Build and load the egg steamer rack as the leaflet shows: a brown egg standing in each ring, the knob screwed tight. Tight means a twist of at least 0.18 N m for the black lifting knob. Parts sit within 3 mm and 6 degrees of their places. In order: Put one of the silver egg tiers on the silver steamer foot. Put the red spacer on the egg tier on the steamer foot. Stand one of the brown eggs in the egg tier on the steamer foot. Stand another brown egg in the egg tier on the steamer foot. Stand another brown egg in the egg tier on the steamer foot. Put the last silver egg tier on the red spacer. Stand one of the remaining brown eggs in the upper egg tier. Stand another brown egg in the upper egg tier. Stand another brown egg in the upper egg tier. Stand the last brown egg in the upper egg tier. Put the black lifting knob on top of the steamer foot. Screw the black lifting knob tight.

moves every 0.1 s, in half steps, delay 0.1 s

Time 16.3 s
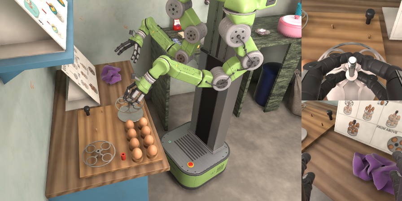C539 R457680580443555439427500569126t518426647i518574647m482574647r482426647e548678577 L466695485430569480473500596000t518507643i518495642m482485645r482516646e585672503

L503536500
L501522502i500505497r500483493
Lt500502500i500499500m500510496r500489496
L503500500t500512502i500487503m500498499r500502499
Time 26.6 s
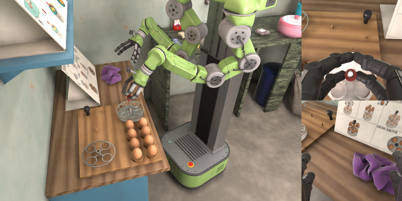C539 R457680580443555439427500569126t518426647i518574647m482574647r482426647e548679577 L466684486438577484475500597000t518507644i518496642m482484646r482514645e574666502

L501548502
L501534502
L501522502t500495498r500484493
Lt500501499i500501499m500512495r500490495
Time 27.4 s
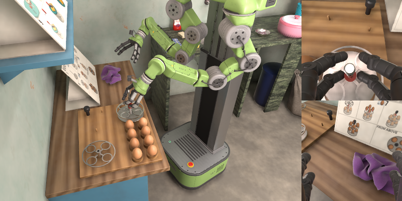C539 R457680580443555439427500569126t518426647i518574647m482574647r482426647e548679577 L466694486438576484475500597029t518524646i518479646m482477646r482522646e578670502

Lt500503500m500496500
Lr500501500
hold
hold
Re505488496 L503482500e500484500
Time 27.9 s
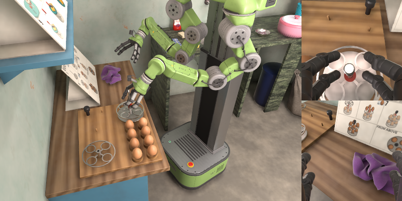C539 R457680580443555439427500569126t518426647i518574647m482574647r482426647e548679577 L466694486438576484475500597037t518526646i518474647m482473647r482526647e578670502

L503464500
L503440500
L502422499
L499408496500502500500
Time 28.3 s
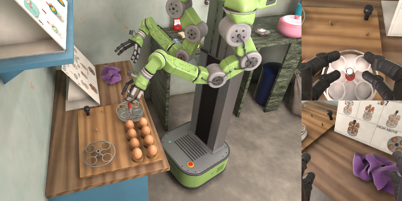C539 R457680580443555439427500569126t518426647i518574647m482574647r482426647e549677576 L466685486437576484475500597037t518526646i518474647m482473647r482526647e577666502

L499410488t500503500i500497500m500497500r500503500
Re500498500 L492426459501508504500t500506500i500494500m500494500r500506500e464486484
L487446425500514507500e464498472
L485462402500518510500
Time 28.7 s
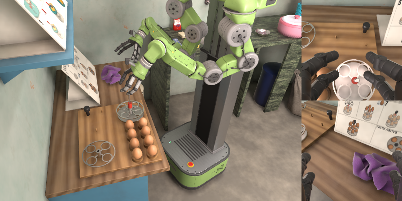C539 R457680580443555439427500569126t518426647i518574647m482574647r482426647e549677576 L464666477435575488481499598047t518531646i518469647m482469647r482531647e568661498

L486474393501522512500
L495486392501522514500
L507496391501522514500
L522510395501524514500
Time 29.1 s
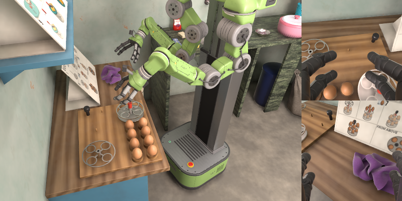C539 R457680580443555439427500569126t518426647i518574647m482574647r482426647e549677576 L462663457428569499496497600049t518532646i518468647m482467647r482532647e565659491

L535524402499524516500
L549540414499522516500
L559550425499520513500
L567560439500518510500
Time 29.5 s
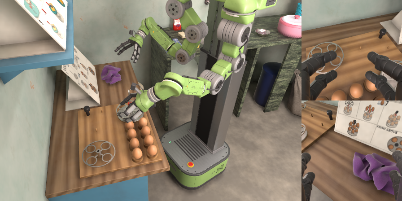C539 R457680580443555439427500568126t518426647i518574647m482574647r482426647e549677576 L470669436422561513514497599049t518532646i518468647m482467647r482532647e566661481

L572566449500518510500
L575568457500518510500
L573566461500516510500
L564560465500512507500
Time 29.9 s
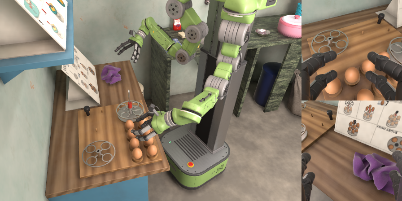C539 R457680580443555439427500568126t518426647i518574647m482574647r482426647e549677576 L485683425420555524528499596049t518532646i518468647m482467647r482532647e572665476

L553550471501510504500
L537536483500508503500
L521520492500506503500
L510508497
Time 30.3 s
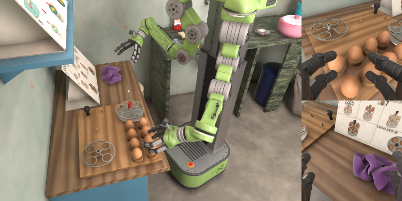C539 R457680580443555439427500568126t518426647i518574647m482574647r482426647e549677576 L495693420419551530534500594049t518532646i518468647m482467647r482532647e576667472

hold
L501498502
hold
hold
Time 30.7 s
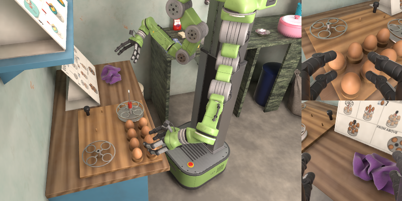C539 R457680580443555439427500569126t518426647i518574647m482574647r482426647e549677576 L496694419420551530535500594049t518532646i518468647m482467647r482532647e576667471

L501506502
L501518502
L501528502
L501532502
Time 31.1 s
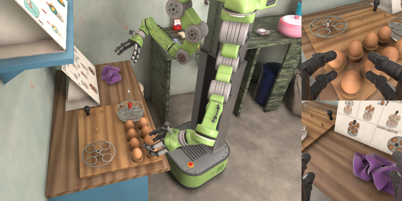C539 R457680580443555439427500569126t518426647i518574647m482574647r482426647e549677576 L496697419420551530535500594049t518532646i518468647m482467647r482532647e576668471

L501526502
L501516502t500498500i500503500m500503500r500497500
L501508502499500498500t500492500i500509500m500508500r500491500
L501504502t500488500i500512500m500512500r500488500
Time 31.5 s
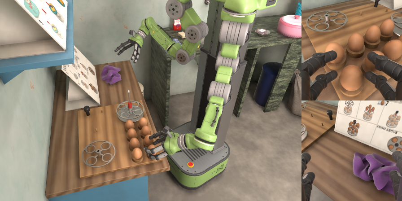C539 R457680580443555439427500569126t518426647i518574647m482574647r482426647e549677576 L496702419420551530535500594043t518529646i518471647m482470647r482529647e576669471

Lt500488500i500512500m500512500r500488500
Lt500501500i500502499m500502499r500496499
Lt500500499i500505497m500508497r500490496
Lt500495497i500510495m500516494r500482493
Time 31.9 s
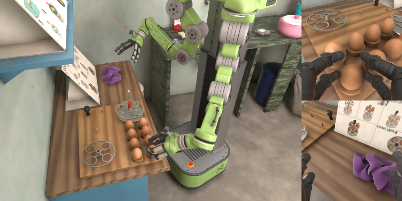C539 R457680580443555439427500569126t518426647i518574647m482574647r482426647e549677576 L496702419420552530535500594027t518523646i518480646m482474647r482526647e576669471

Lt500490496i500514494m500520493r500479492
Lt500493497i500510496
Li500504499m500519494
Lt500501500
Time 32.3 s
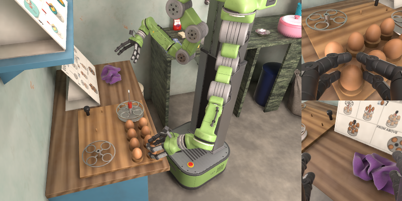C539 R457680580443555439427500569126t518426647i518574647m482574647r482426647e549677576 L496702419420552530535500594006t518514642i518493641m482475646r482526646e576670472

Lt500501500
hold
L501496502
L501486502
L501468502
L495444506
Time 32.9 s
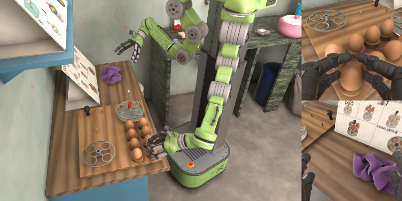C539 R457680580443555439427500569126t518426647i518574647m482574647r482426647e549677576 L496701419420552530535500594006t518514642i518493641m482475646r482525646e576669472

L486428515
L468432534500502500500
L448444551500504500500
L436456562500506500500
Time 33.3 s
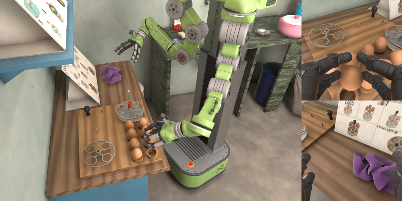C539 R457680580442555439427500569126t518426647i518574647m482574647r482426647e549677576 L490687424420552531536500593006t518514642i518493641m482475646r482525646e575666473

L434462566501506502500
L438464571501506502500
L441464575501506502500
L445464577498506501500
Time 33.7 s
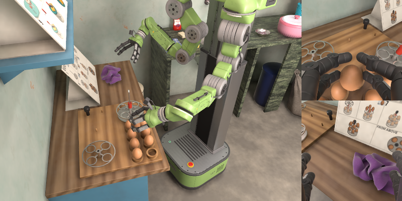C539 R457680580443555439427500569126t518426647i518574647m482574647r482426647e549677576 L476679439422552534540500592006t518514642i518493641m482475646r482525646e570665477

L449464580498506501500
L454464583501506502500
L460464587
L468466588500504500500
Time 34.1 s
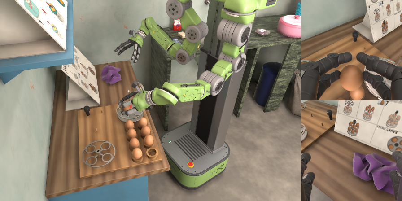C539 R457680580443555439427500569126t518426647i518574647m482574647r482426647e549677576 L465671457423552537544500590006t518514642i518493641m482475646r482525646e567663482

L475464591500506500500
L480468594501506502500
L484480593501506502500
L488510585500506500500
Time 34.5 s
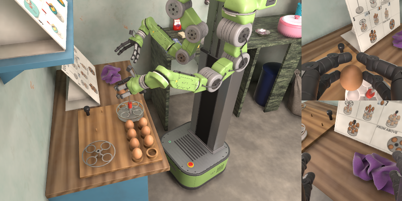C539 R457680580443555439427500569126t518426647i518574647m482574647r482426647e549677576 L459664480424552540547500588006t518514642i518493641m482475646r482525646e567663490

L491544576500506500500
L495572554
L500584530
L502582513
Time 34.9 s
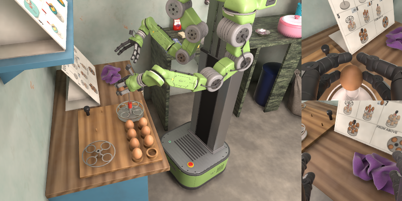C539 R457680580443555439427500569126t518426647i518574647m482574647r482426647e549677576 L457678492426552542549500587006t518514642i518493641m482475646r482525646e571668495

L502568503
L503546500
L503526500
L503512500
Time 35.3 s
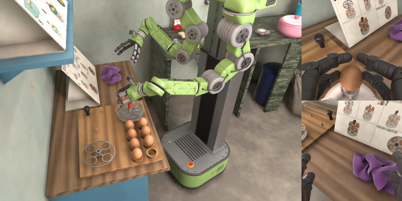C539 R457680580443555439427500569126t518426647i518574647m482574647r482426647e549677576 L457690493426552542549500587006t518514642i518493641m482475646r482525646e573671496

hold
hold
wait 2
L501508502
L500518500
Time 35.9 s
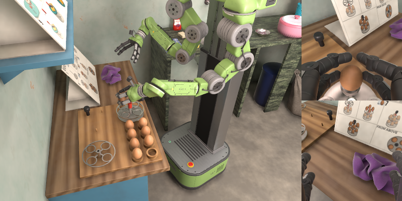C539 R457680580443555439427500569126t518426647i518574647m482574647r482426647e549677576 L457690493425552542549500587006t518514642i518493641m482475646r482525646e573672496

L502524499
L502526499
L503524500
L501516502m500518494r500481494
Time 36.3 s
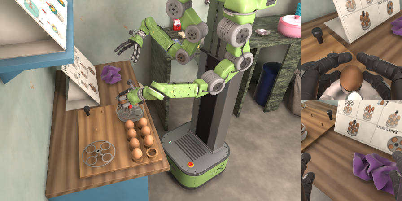C539 R457680580443555439427500569126t518426647i518574647m482574647r482426647e549677576 L457696492426552542549500587006t518514642i518493641m482475646r482525646e574673496

Lt500504502i500494502m500513496r500486496
Lt500511503i500484504m500502499r500498499
Lt500516503i500478505m500495500r500505500
Lt500512502i500482503m500494500r500507500
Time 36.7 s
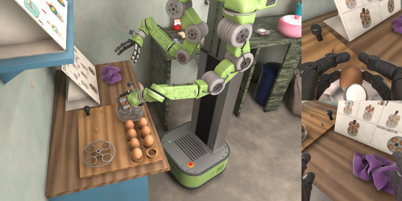C539 R457680580443555439427500569126t518426647i518574647m482574647r482426647e549677576 L457697492425552542549500587017t518519644i518487643m482474646r482525646e574673496

Lr500506501
Li500496501
Lm500499500r500501500
hold
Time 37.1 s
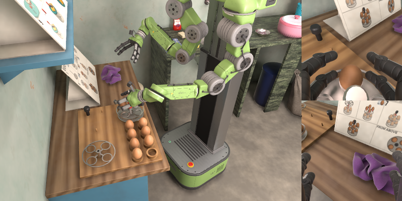C539 R457680580443555439427500569126t518426647i518574647m482574647r482426647e549677576 L457698493426552542549500587046t518531646i518469647m482468646r482532647e574673496

Lr500499500
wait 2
L503486500
L503468500
L503446498500502500500
L505426496
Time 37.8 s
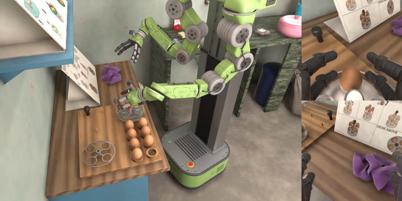C539 R457680580443555439427500569126t518426647i518574647m482574647r482426647e549677576 L457695493425552542549500587046t518531646i518469647m482468646r482531647e574673496

L510416490500504500500
L514416482500506500500t500502501i500499500r500501500
L524422468499510498500
L532430456499514498500t500501500
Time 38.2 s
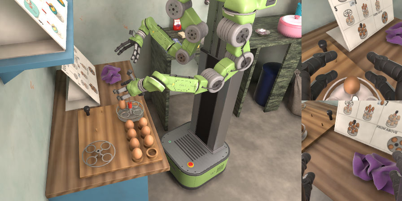C539 R457680580443555439427500569126t518426647i518574647m482574647r482426647e549677576 L459676489427552545552500585048t518532647i518469647m482468646r482532647e570666493

L542446442499518498500
L551462430499522498500
L555480423499524498500
L558496420498524497500
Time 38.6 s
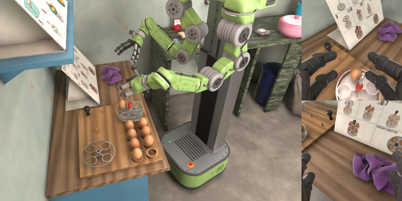C539 R457680580443555439427500569126t518426647i518574647m482574647r482426647e549677576 L467666478433553552562500579049t518533647i518468647m482468646r482532647e567661487

L560508419498524497500
L558520420498524497500
L554538425499524498500
L547556436499520498500
